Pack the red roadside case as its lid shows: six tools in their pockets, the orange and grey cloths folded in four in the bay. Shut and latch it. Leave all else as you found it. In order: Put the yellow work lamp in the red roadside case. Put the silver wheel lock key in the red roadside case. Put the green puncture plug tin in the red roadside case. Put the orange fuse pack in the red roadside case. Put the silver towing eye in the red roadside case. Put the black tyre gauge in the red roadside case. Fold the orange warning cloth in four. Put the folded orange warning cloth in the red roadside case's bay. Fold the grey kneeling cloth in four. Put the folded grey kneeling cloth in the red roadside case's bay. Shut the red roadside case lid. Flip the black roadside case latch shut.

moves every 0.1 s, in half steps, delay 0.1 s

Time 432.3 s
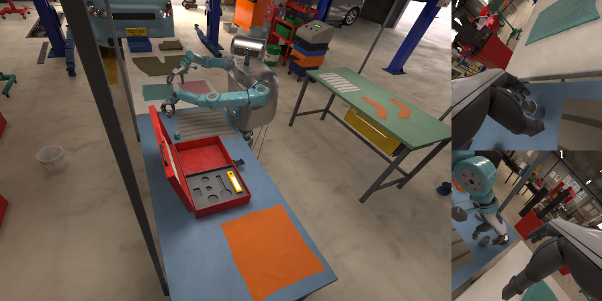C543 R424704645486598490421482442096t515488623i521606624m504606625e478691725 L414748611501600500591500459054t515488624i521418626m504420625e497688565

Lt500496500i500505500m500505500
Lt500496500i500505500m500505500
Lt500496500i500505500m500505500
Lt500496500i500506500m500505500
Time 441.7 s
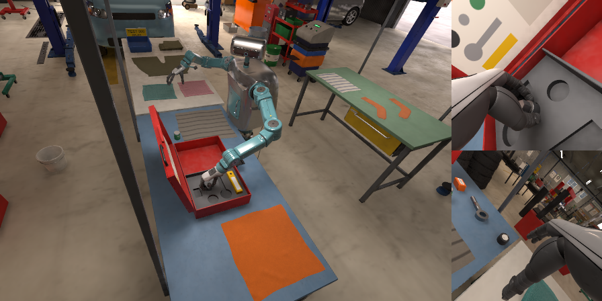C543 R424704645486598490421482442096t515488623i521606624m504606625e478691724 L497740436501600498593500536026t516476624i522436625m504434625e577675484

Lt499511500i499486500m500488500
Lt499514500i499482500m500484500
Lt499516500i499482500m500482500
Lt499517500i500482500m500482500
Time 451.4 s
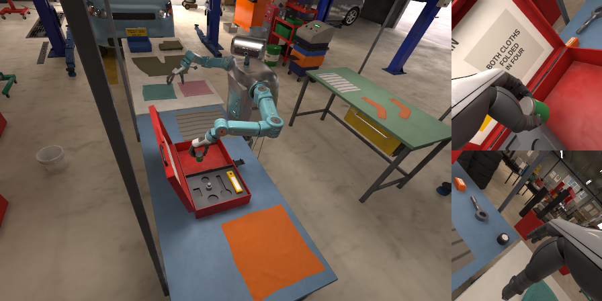C543 R424704645486598490421482442096t515488623i521606624m504606625e478691725 L483714467500600500599500511034t515480624i522433625m504430625e576670484

L547532418
L534550439
L520562463
L508564484
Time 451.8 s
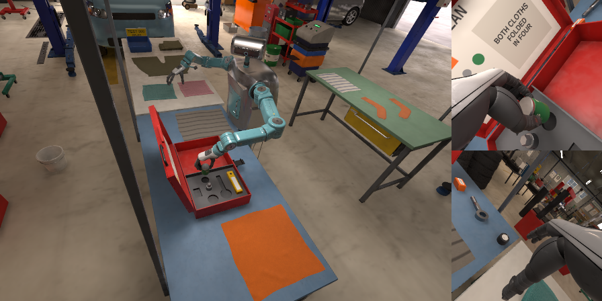C543 R425704645486598490421482442096t515488623i521606624m504606625e478691725 L492723452500600500599500511034t515480624i522433625m504430625e579671484

L502550496t503478495i498514496m500507498
Lt503480495i498513496m500506498
L500506500
hold
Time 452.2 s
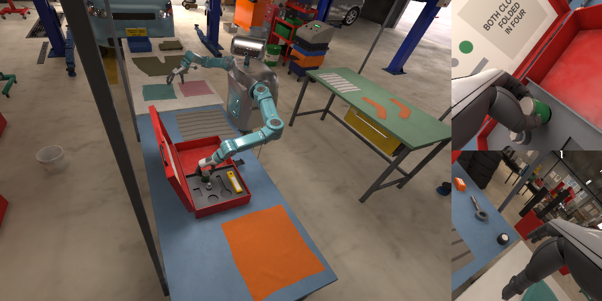C543 R424704645486598490421482442096t515488623i521606624m504606625e478691725 L492731451500600500599500511034t515481624i521432625m504430625e579674484

hold
L498504504486500502500
L497508505476500504500
L497506505480500504500
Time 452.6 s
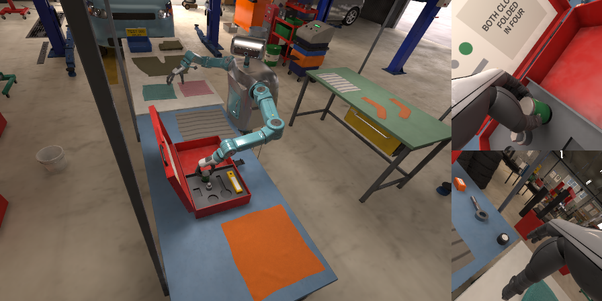C543 R424704645486598490421482442096t515488623i521606624m504606625e478691725 L492732451499600494599501511034t516481624i521432625m504430625e580673484

hold
L500500500
hold
hold
L499500497505500498500
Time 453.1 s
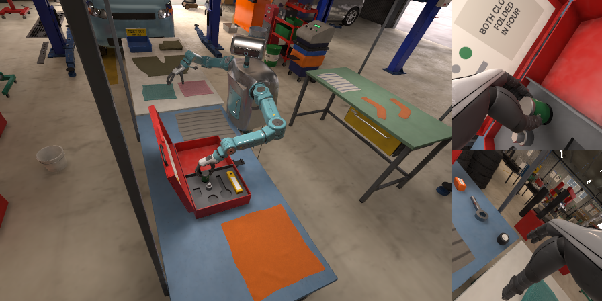C543 R424704645486598490421482442096t515488623i521606624m504606625e478691725 L492732451498599488599503511034t516481624i521432625m504430625e582673485

L498500495512500495500
L496500494518500491500
L496500494520500492500t501480495
L496502494516500495500
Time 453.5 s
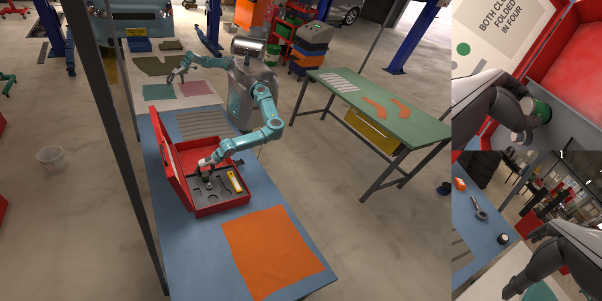C543 R424704645486598490421482442096t515488623i521606624m504606625e478691725 L492732450501600495599499511034t516481624i521432625m504430625e578674484

L499508497e484498497
L500510500
L499508497
L496504494
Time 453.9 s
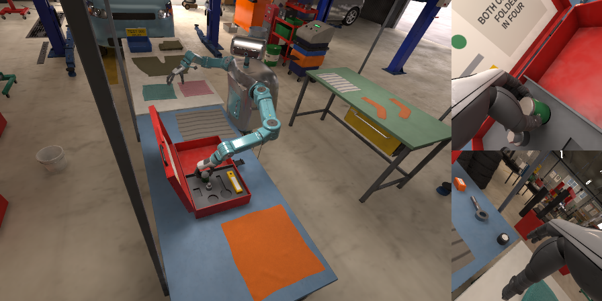C543 R424704645486598490421482442096t515488623i521606624m504606625e478692724 L491734450504600503599496510034t515481624i521432625m504430625e575674484

L497506496495500502500
L503506504487500505500
L505508509481500506500t501478495
L505510509480500508500t501479495m501506498
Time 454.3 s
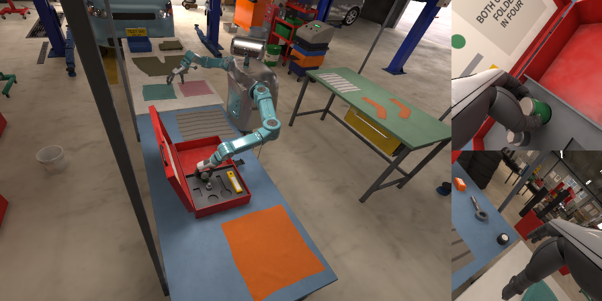C543 R424704645486598490421482442096t515488623i521606624m504606625e478692724 L491735450503600498599498511034t515481624i521433625m504431625e576674484

L503510508486500506500
L504508506
L501508503
L502508501
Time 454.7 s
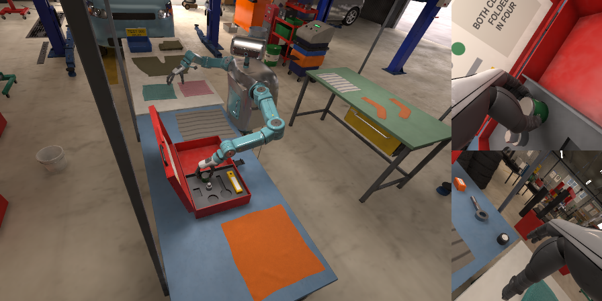C543 R424704645486598490421482442096t515488623i521606624m504606625e478692724 L492736451498599488599503511034t515481624i521432625m504430625e581674484

L500506500
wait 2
L500504500t501485498i499509498m500504499
Lt500496500i500503500m500501500
L500502500t500501500i500499500m500499500
Lt500501500i500499500m500499500
Lt500502500i500498500m500498500
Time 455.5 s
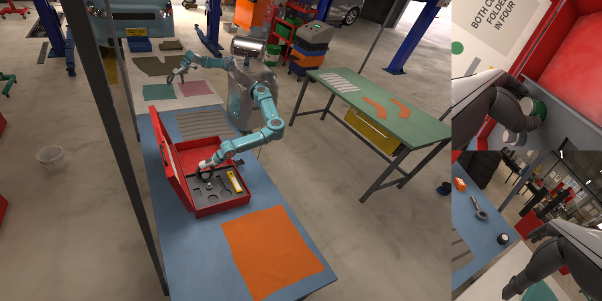C543 R425704645486598490421482442096t515488623i521606624m504606625e478692724 L492737451498599488599503511037t514482624i521432626m504430625e581674484

Lt500502500i500498500m500497500
Lt500506500i500491500m500493500
Lt501510500i500486500m500488500
Lt501514500i500482500m500484500
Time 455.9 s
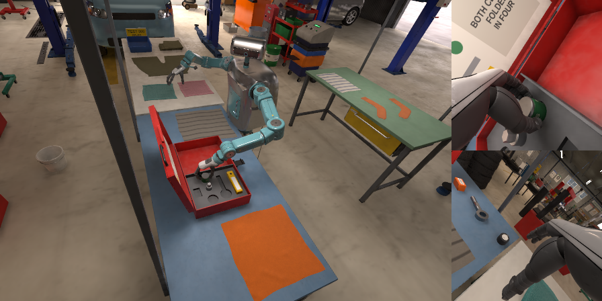C543 R424704645486598490421482442096t515488623i521606624m504606625e478692724 L492738451498599489599503511043t514485624i521428626m504426625e581674484

Lt501513500i500484500m500485500
Lt500507500m500490500
Lt500503500
hold
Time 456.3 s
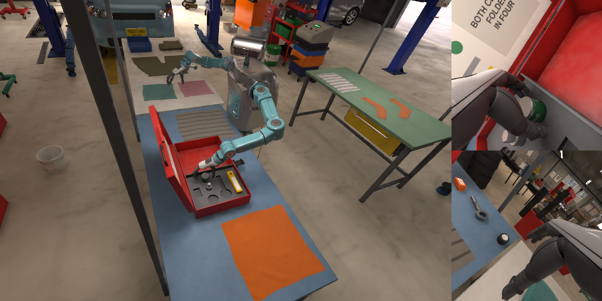C543 R424704645486598490421482442096t515488623i521606624m504606625e478692724 L492738451498599489599503511076t515499624i521408626m504409625e581674484

L500496500
L500492500
L500484500
L500478500
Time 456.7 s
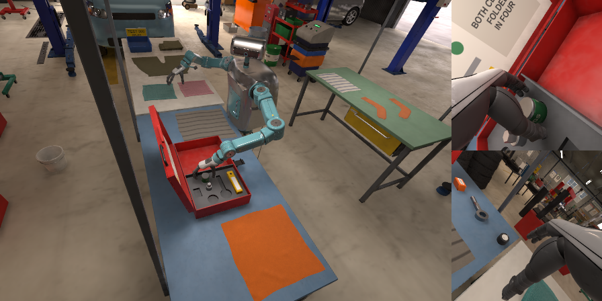C543 R424704645486598490421482442096t515488623i521606624m504606625e478692724 L492737451498599489599503511078t515500624i521407626m504407625e581674484

L500468500
L500456500
L500442504
L496434518
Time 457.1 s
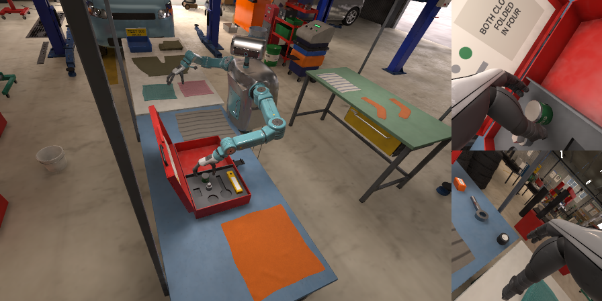C543 R424704645486598490421482442096t515488623i521606624m504606625e478692724 L492730451498599489599503511078t515500624i521407626m504407625e582673485

L485442548501500503500
L473458578500498504500
L468474596502498505500
L467480604502498505500
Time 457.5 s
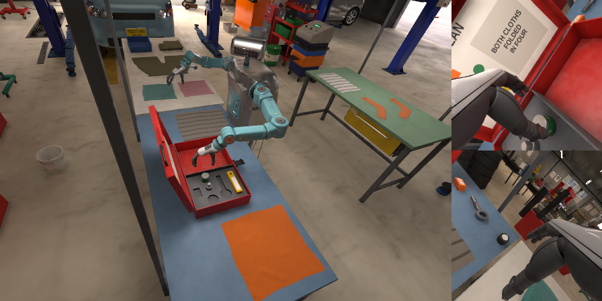C543 R424704645486598490421482442096t515488623i521606624m504606625e478692724 L489719460497599488599504511078t515500624i521407626m504407625e584671485

L467484604503498504500
L466486606503498504500
L466486606505498504500e471494495
L466486606504498506500e460496496
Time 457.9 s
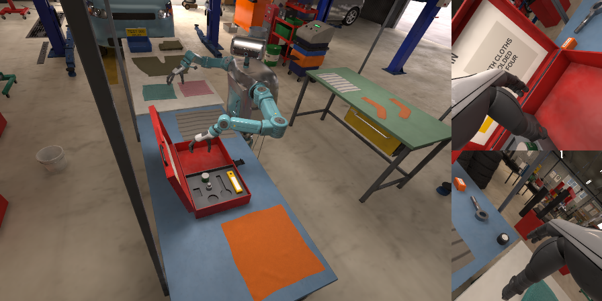C543 R424704645486598490421482442096t515488623i521606624m504606625e478692724 L482715482494599489599507513078t515500624i521407626m504407625e581671484

L461486601502498505500
L456492599503498504500
L444496595505498504500
L436502589504498506500
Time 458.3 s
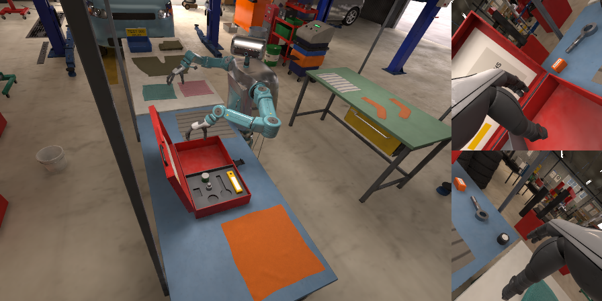C543 R425704645486598490421483442096t515488623i521606624m504606625e478691724 L475713503491599491598510514078t515500624i521407626m504407625e571671484

L426508582502498505500
L420514572502496505500
L412520561502496505500e399514528
L407526552502498505500
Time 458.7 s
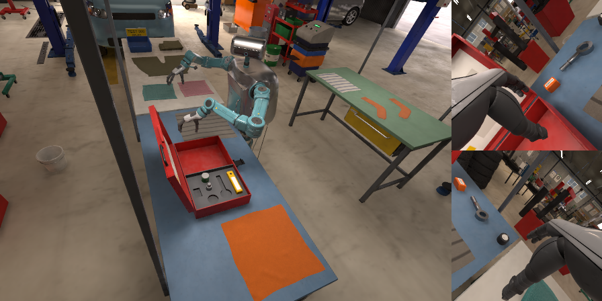C543 R424704645486598490421482442096t515488623i521606624m504606625e478691724 L460714521487599493598514517078t515500624i521407626m504407625e550675487

L403526544502498505500
L400532536504498506500
L398532526503498508500
L403532510503498508500
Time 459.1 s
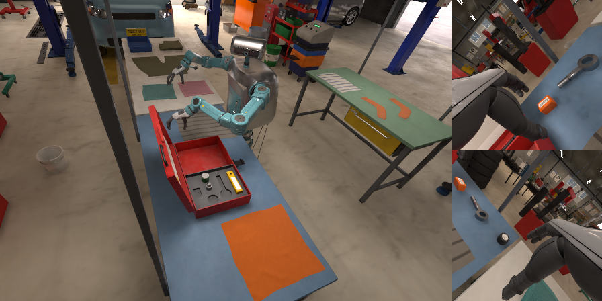C543 R424704645486598490421482442096t515488623i521606624m504606625e478691725 L440719531484599494597516519078t515500624i521407626m504407625e531679495

L424528474501498507500e464512529
L450526444502498505500
L476536448500498504500
L493544470
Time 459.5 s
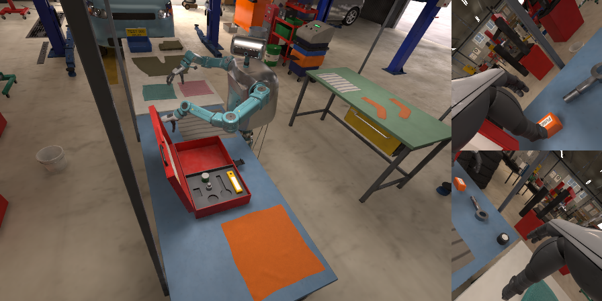C543 R424704645486598490421482442096t515488623i521606624m504606625e478691725 L424726528481598496596520521078t515500624i521407626m504407625e522682502

L499532488
hold
L501502498
hold
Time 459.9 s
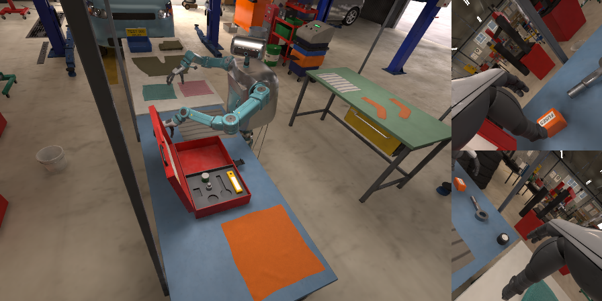C543 R424704645486598490421482442096t515488623i521606624m504606625e478691725 L423732525480598495595521521078t515500624i521407626m504407625e523685503

Li500499500m500501500
L498514499t500495500i500503500m500505500
L497538496500502500500
L497550496t500495500m500505500
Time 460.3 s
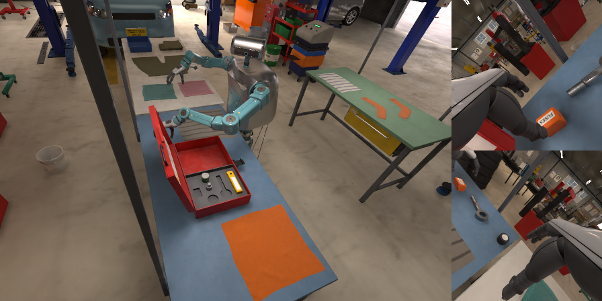C543 R425704645486598490421482442096t515488623i521606624m504606625e478691725 L423734524480598495595521521074t515498624i521408626m504410625e523685503

L499548497502502501500t500495500i500503500m500505500
L498542499t500495500i500503500m500505500
L499542502i500503500m500505500
L499536502t500496500i500504500m500505500e496510507
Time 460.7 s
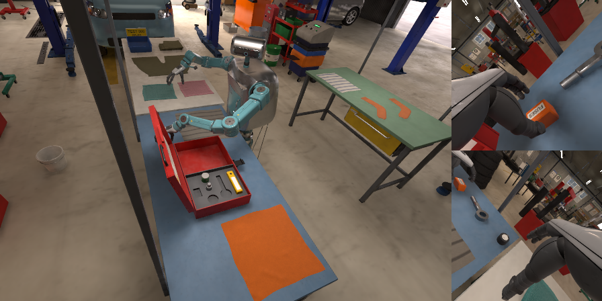C543 R425704645486598490421482442096t515488623i521606624m504606625e478691725 L422743524479598496596521520063t515492624i521412626m504416625e523690504

L500532500t500496500m500505500
L499518497t500496500i500503500m500505500
Lt500496500i500504500m500505500
Lt500496500i500504500m500505500
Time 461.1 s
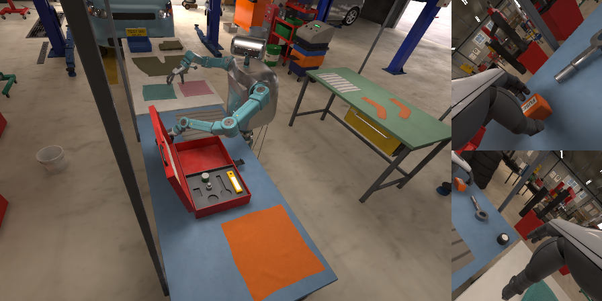C543 R424704645486598490421482442096t515488623i521606624m504606625e478691725 L422749524479598496596521520054t515488624i521415626m504422625e523692506

Lt500496500i500504500m500505500
Lt500496500i500504500m500505500
Lt500496500i500505500m500505500
Lt500496500i500505500m500505500
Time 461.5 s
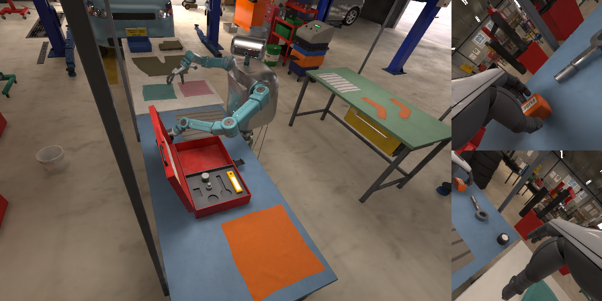C543 R424704645486598490421482442096t515488623i521606624m504606625e478691725 L422749524479598496596521520044t515483624i521420626m504428625e523693506

Lt500496500i500506500m500505500
Lt500496500i500506500m500505500
Lt500496500i500506500m500505500
Lt500501500i500506500m499500500
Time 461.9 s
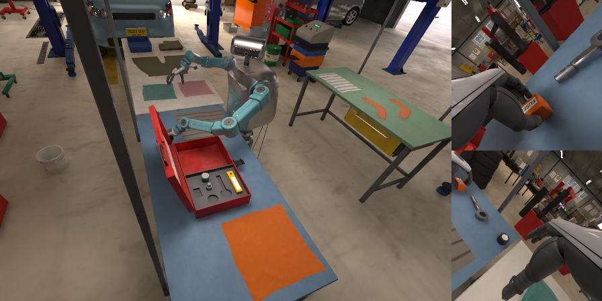C543 R424704645486598490421482442096t515488623i521606624m504606625e478691725 L422749524479598496596521520035t516480625i521428626m504433626e523693506

Li500507500m500499500
Li500507500
Li500504500
Lt501486498i500507498m500505499
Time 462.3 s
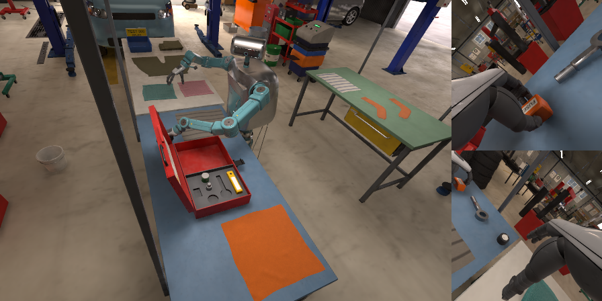C543 R424704645486598490421482442096t515488623i521606624m504606625e478691725 L422749524479598496596521520033t515482625i521434626m504432626e523693506

L500496500t502475494i499513495m500509497
L500490500t503468490i499518493m500511496
L500484500t502470491m500509496
L502466501t502470491i499519493m500510496
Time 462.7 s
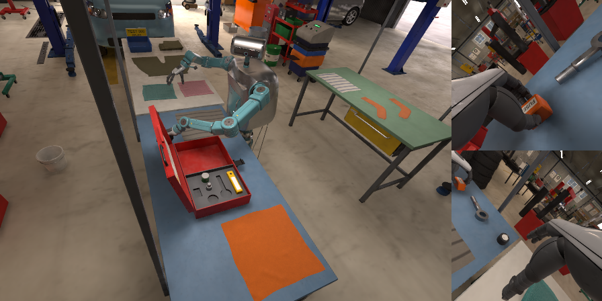C543 R424704645486598490421482442096t515488623i521606624m504606625e478691725 L422748524479598496596521520028t516478624i521435625m504434625e523692505

L501440503
L507420512
L517412529
L520434528
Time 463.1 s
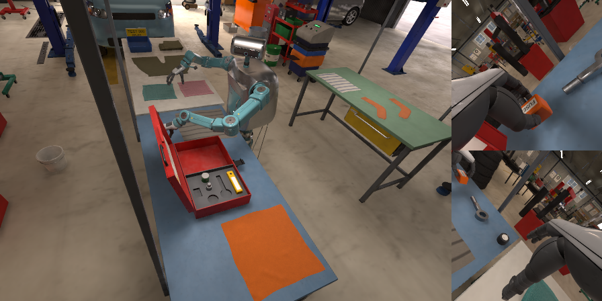C543 R424704645486598490421482442096t515488623i521606624m504606625e478691725 L423735526479598496596521520028t515479624i521435625m503435625e524688503

L511468514499498497500
L503494504
L499502502500500500500
L500502500
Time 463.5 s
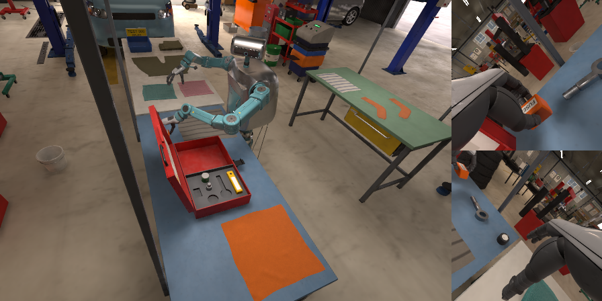C543 R424704645486598490421482442096t515488623i521606624m504606625e478691725 L425728528480598496596520521028t515479624i521435625m503435625e524684502

hold
L505494507e499490497
L523470534500498500500
L543444557
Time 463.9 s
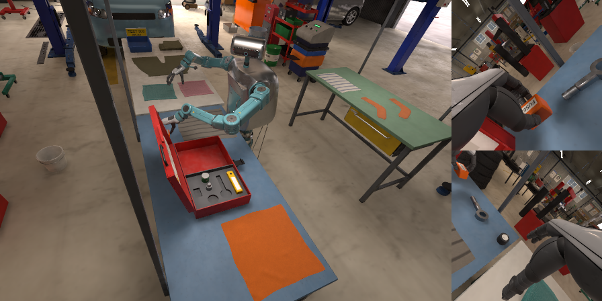C543 R424704645486598490421482442096t515488623i521606624m504606625e478691725 L426728530480598496596521521028t515479624i521435625m503435625e524684502

L564432556500498500500
L578436536501496498500
L589448501501496498500e549472464
L595462471501496498500e574474454
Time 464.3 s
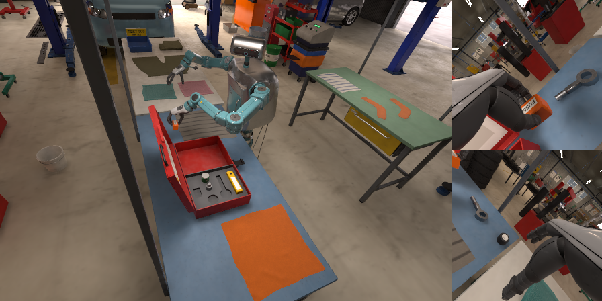C543 R424704645486598490421482442096t515488623i521606624m504606625e478691725 L440715539479598496595521523028t515479624i521435625m503435625e527679498

L596476445500496500500e593480452
L592484431500496500500
L587492423
L584494421501498498500
